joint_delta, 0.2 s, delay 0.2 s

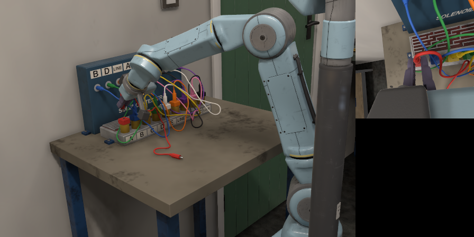R joints -26 11 -8 101 -35 31 31, 599 147 126, 71 1 -71, 0 -100 -1, 11. Torso joints 295. Camera -374 836 504, 69 -64 -34, -70 -72 -5

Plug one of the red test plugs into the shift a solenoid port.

R490509488527483462542489
